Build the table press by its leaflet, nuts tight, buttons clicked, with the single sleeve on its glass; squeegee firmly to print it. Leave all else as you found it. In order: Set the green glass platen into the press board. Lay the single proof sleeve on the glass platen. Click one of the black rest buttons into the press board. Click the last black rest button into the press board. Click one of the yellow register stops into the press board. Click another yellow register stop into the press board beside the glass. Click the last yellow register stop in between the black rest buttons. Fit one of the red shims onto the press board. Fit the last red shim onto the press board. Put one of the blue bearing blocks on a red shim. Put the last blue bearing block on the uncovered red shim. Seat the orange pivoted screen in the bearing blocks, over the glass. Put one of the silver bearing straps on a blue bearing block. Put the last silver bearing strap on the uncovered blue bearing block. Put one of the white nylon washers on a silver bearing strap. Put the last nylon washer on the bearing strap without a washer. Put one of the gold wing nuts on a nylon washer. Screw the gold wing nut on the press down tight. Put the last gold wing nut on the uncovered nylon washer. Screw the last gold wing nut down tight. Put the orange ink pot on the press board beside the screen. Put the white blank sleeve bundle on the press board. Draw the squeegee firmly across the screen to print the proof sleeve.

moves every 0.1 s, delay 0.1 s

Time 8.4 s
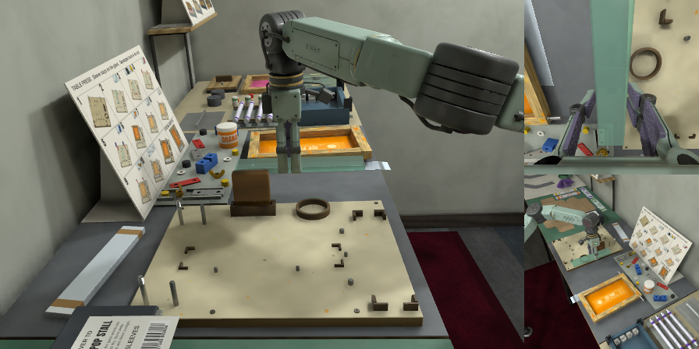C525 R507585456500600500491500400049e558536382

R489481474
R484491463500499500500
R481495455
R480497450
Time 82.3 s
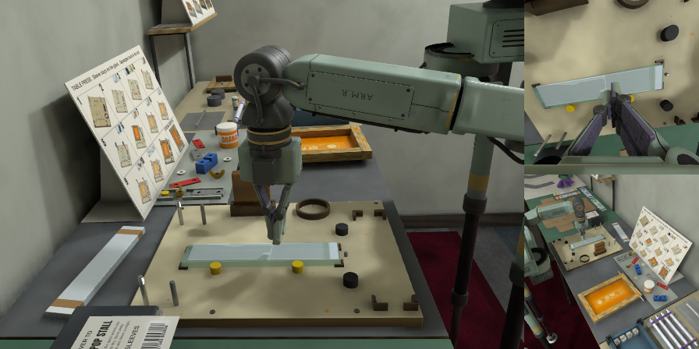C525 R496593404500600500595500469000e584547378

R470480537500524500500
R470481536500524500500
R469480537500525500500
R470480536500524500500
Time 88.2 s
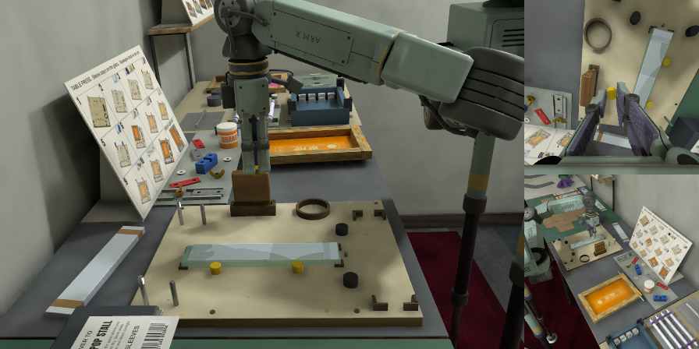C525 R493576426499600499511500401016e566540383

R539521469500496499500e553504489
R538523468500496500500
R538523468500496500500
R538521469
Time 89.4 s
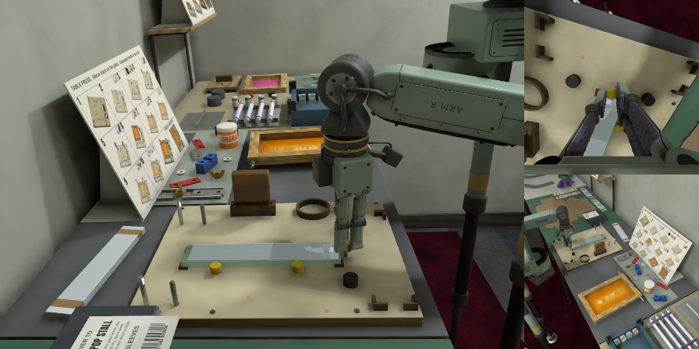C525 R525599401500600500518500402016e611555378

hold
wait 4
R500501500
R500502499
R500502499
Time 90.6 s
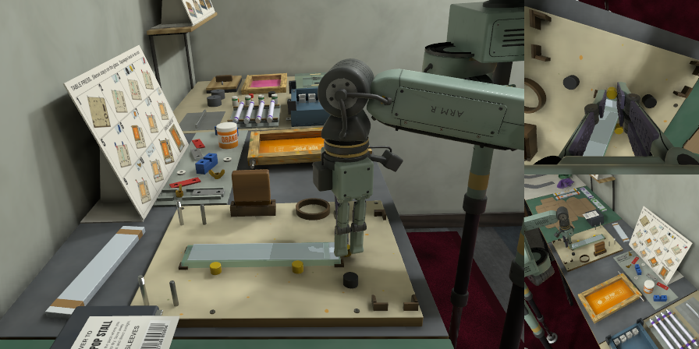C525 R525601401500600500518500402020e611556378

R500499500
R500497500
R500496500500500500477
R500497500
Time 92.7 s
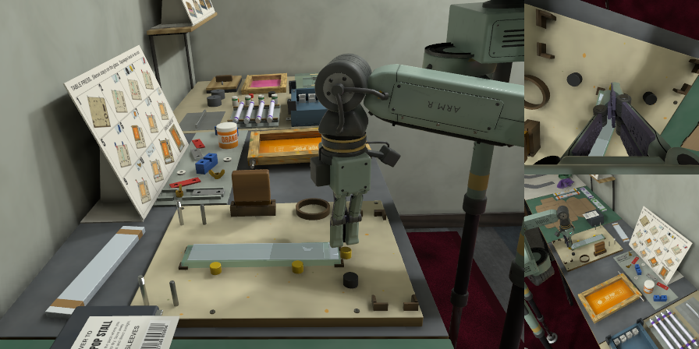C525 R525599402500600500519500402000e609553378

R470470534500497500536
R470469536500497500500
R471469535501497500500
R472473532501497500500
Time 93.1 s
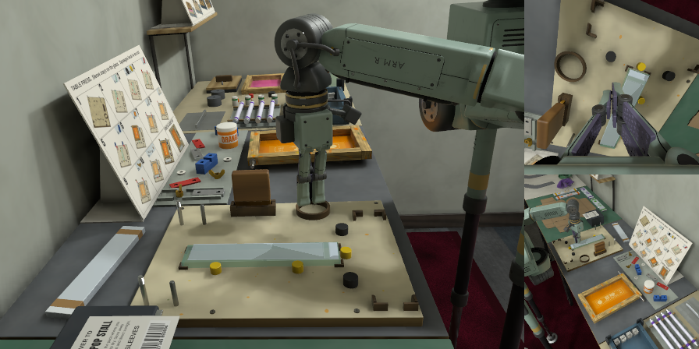C525 R511584416500600499523499403004e591542379

R475479529500497500500
R474488531500497501500e466482514
R471496534500497501500e464485515
R468500538501497500500e459488518
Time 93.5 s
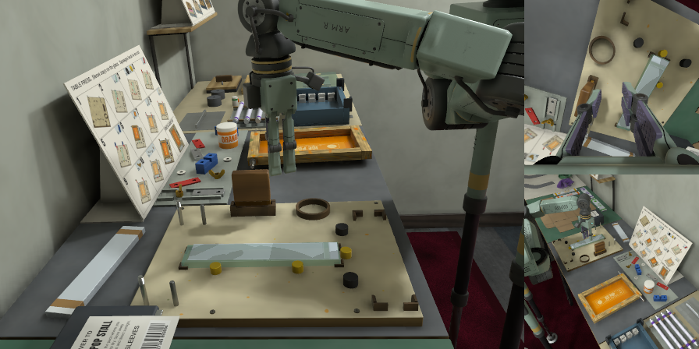C525 R499575430500600499528499404036e574533384

R464501542501497500500
R463501543500497501500e449500523
R464502542500496501500e449509523
R464509542500496501500e452510526
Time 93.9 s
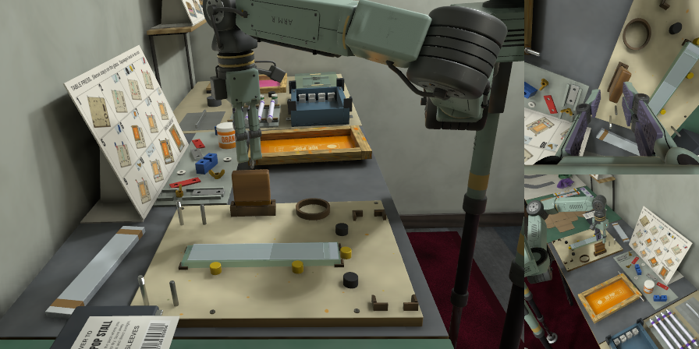C525 R484575446501600500532499405036e554529392

R465517540500496501500
R467524538500497501500
R469528537500497501500
R469531536500497501500
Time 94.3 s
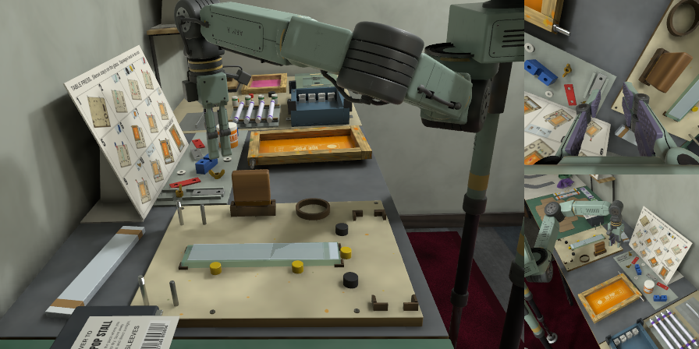C525 R469581464501600499538499407036e535533404

R469532536
R469531535501498501500
R471529532
R479522524
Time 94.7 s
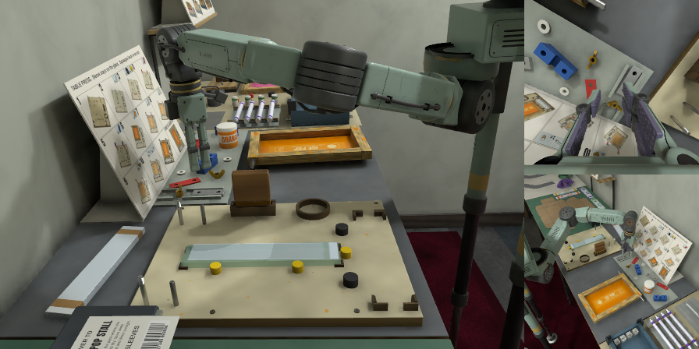C525 R455594479501600500541499409036e520539417

R486515515
R493511507
R498509501
R500507500
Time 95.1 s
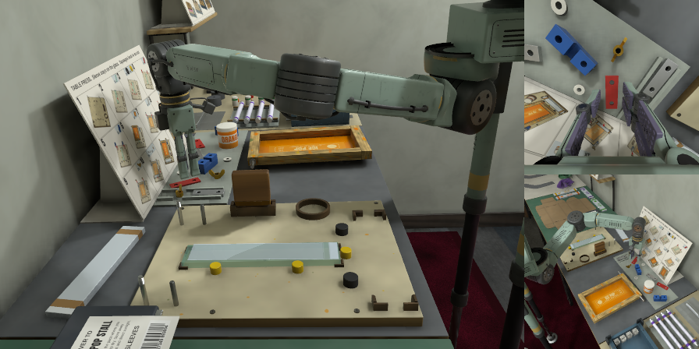C525 R449601486501600500541500409036e514544424

R500504500
R500502500
hold
hold
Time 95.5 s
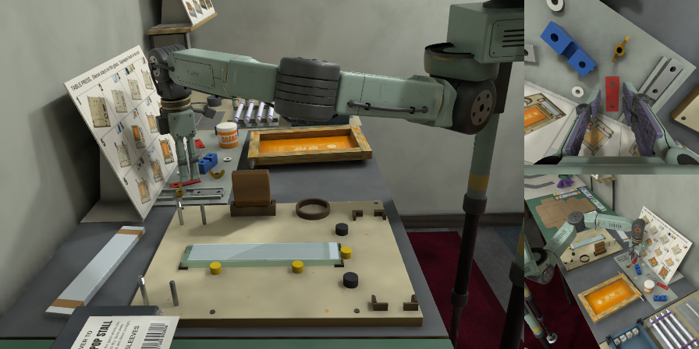C525 R449603486500600500541500409036e514544424

hold
R500505499
R500509499
R500509499
R500506500
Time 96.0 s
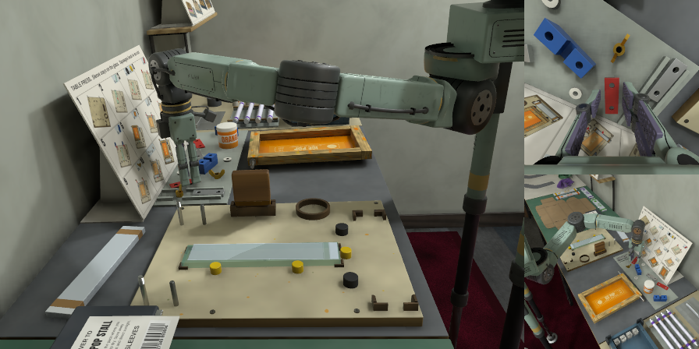C525 R449605486500600500541500409036e514545424

R500503500
R500502500500501500478
hold
hold
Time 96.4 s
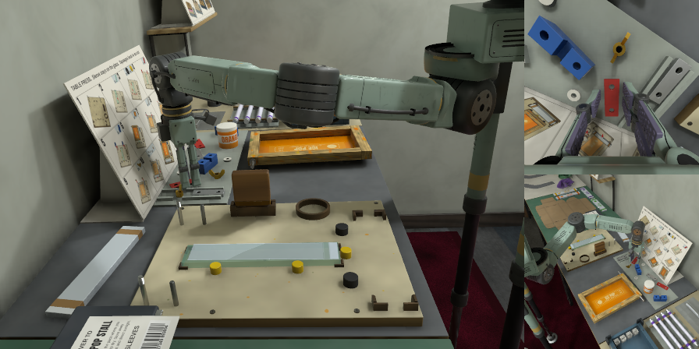C525 R449607486500600500540500409035e514546423

hold
hold
hold
hold
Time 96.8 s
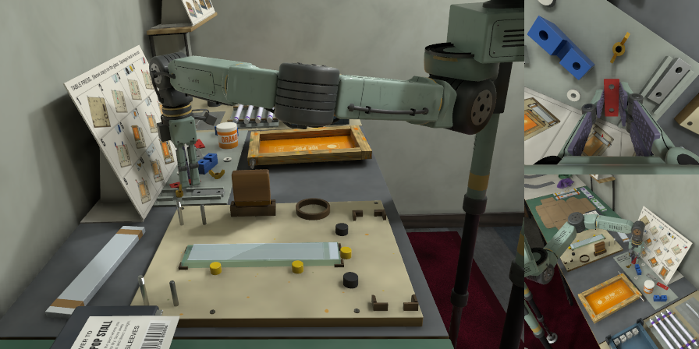C525 R449607486500600500540500409024e514546423

hold
R500498500
R500485499500498500500
R500472494500495500500
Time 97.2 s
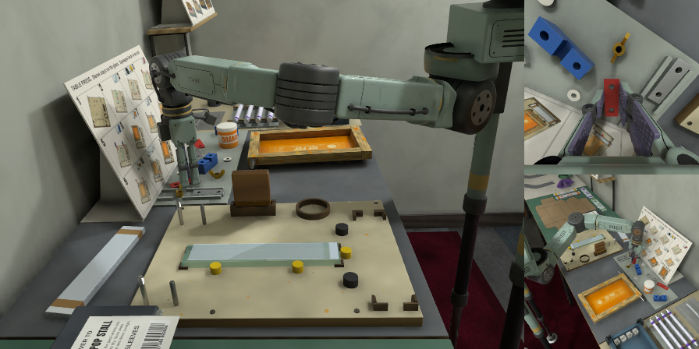C525 R449606486500600500541500409023e514546423

R500470477500483500500
R500476461500469500500
R501481452500462500500
R501481451500461500500
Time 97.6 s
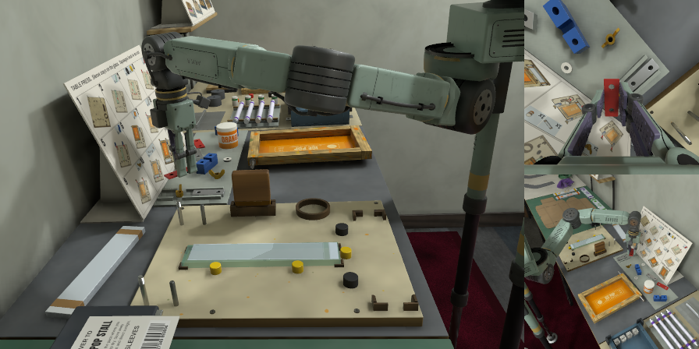C525 R449595474500600500567500426023e518540419

R501481450500460499500
R500482453500462499500
R500485458499466500500
R500489463499470500500e512498487
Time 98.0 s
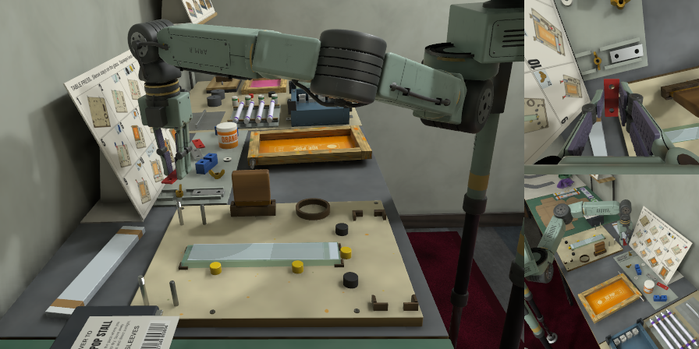C525 R450587454500600500597500475023e527534410

R501494463500469500500e510503486
R500499458500466500500
R500501453500463500500
R501500452500462500500
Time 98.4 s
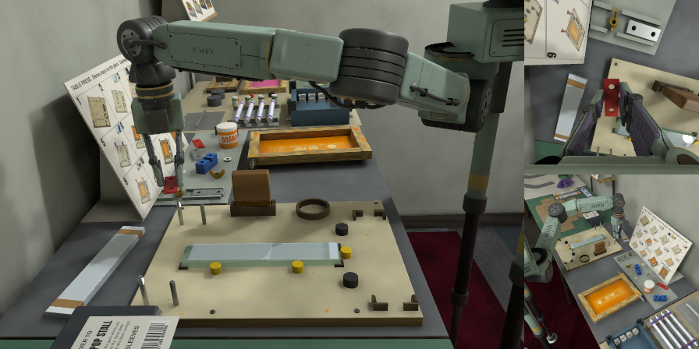C525 R450585436500600500597500524023e533534404

R501500459499467500500
R500501464499471500500
R500502461499468500500
R500502453500462500500
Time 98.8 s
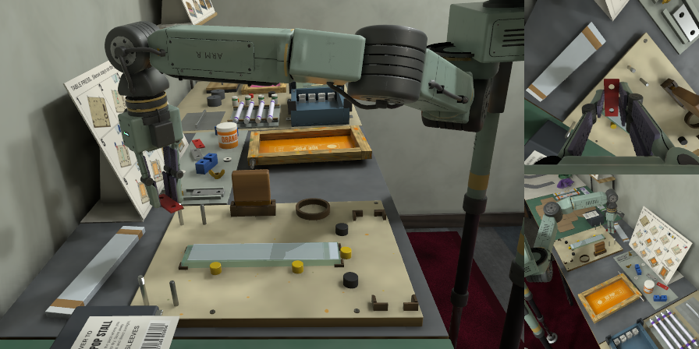C525 R451585421500600500578500562023e538533400

R501502448500459500500
R501503449500460500500
R501503455499466500500
R500502461499475500500
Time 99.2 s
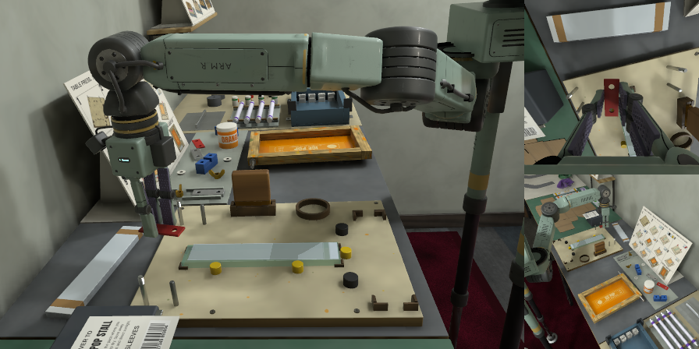C525 R452586398500600501525499597023e542533398

R500501463499486500500
R500502464
R500503471
R500503481
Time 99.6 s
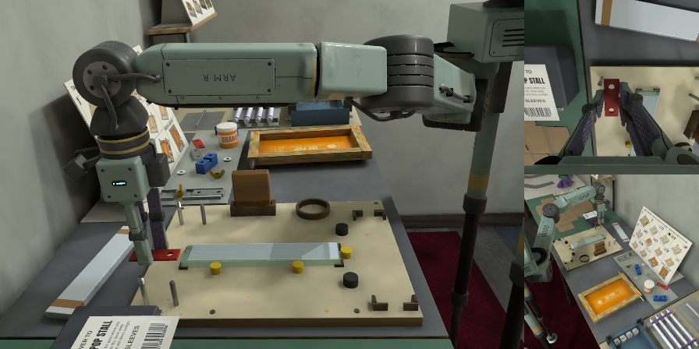C525 R453587382501600500507500600023e541536397

R500504490
R500507497
R500507500
R500504500
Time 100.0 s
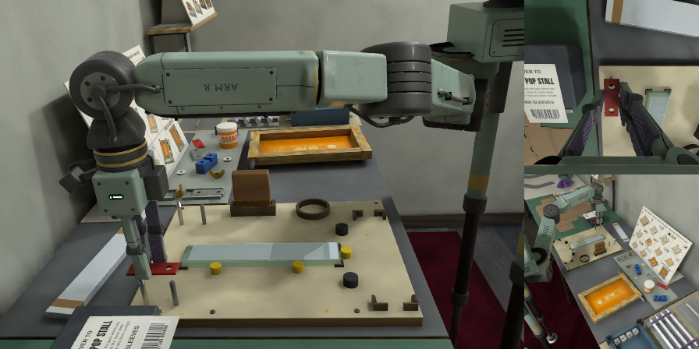C525 R453589378501600500507500600023e540537397

hold
R500501500
hold
hold
hold
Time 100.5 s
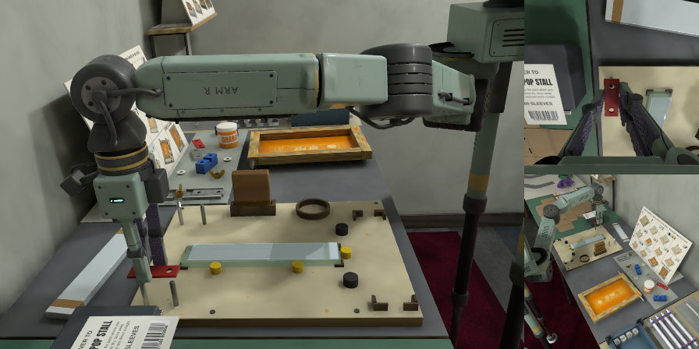C525 R453590378501600500507500600023e540538396

R501505500500499500500
R501509500
R501508499
hold
hold
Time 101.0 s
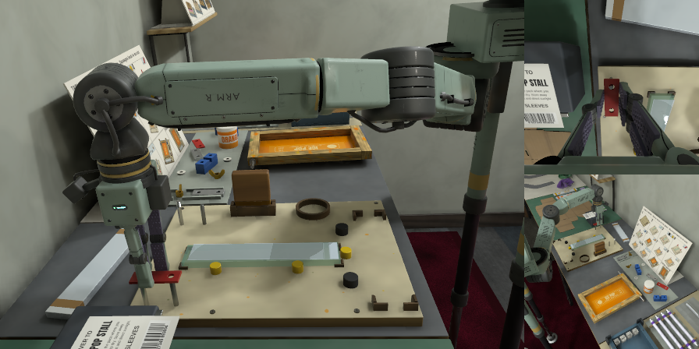C525 R453592378501600500507500600023e541539395

hold
hold
R500510500
R500520500
R500525500
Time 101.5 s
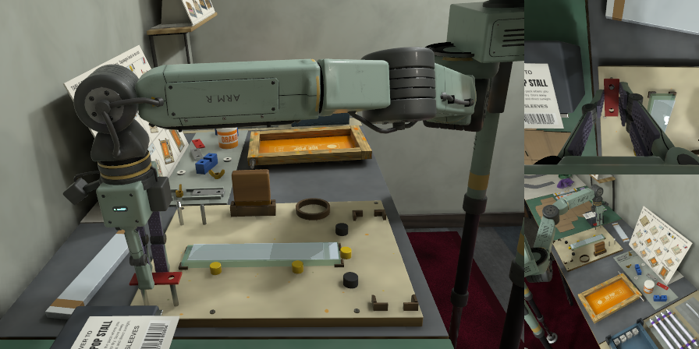C525 R453593378500600500507500600023e541539395

R499521500
R500516500
R500510500
R500505500
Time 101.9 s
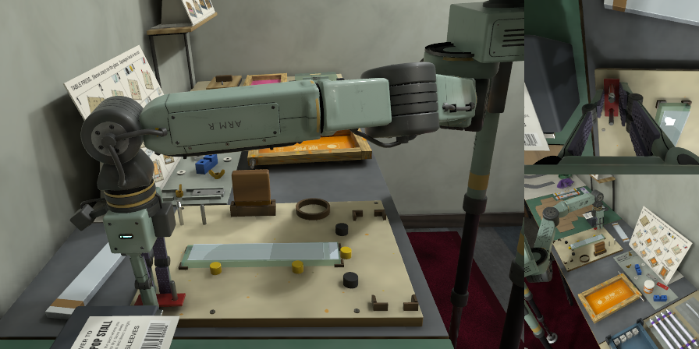C525 R453603378501600500507500600023e542543393

hold
hold
R500501500500500500511
hold
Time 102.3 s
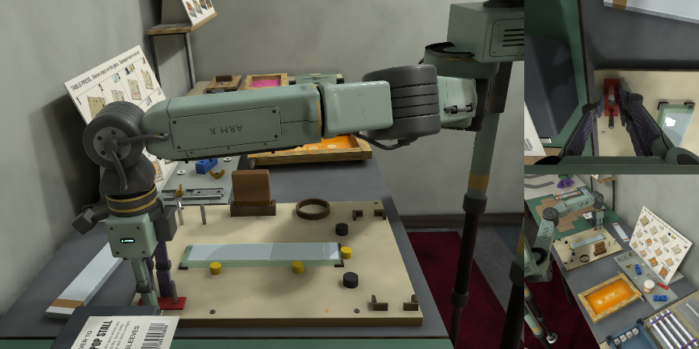C525 R453604378500600500507500600023e542544393

hold
hold
R500501501
hold
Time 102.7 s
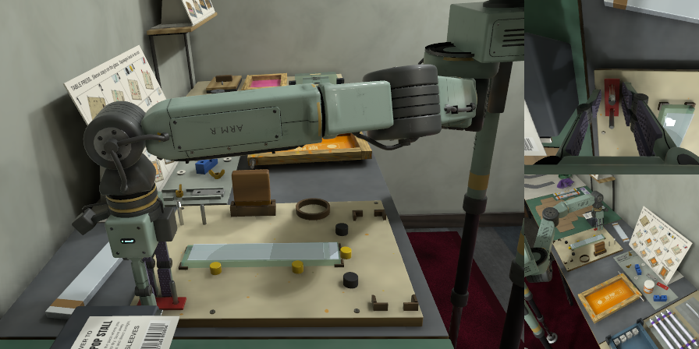C525 R453604378500600500507500600034e542544393

R500493501
R500478500
R500464500
R500457500
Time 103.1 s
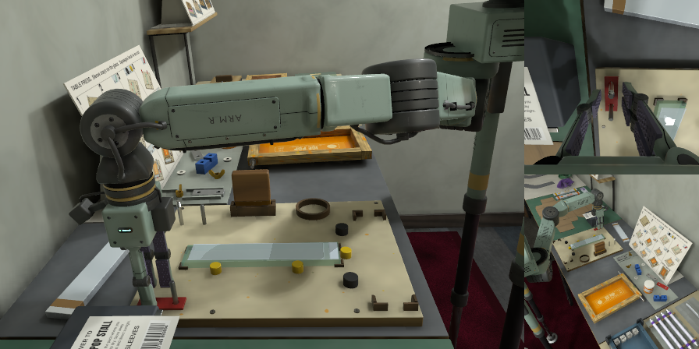C525 R453598378500600500507500600034e542542394

R500464512500502500503
R500479531500507500500
R500491546500511500500
R500496554500512500500
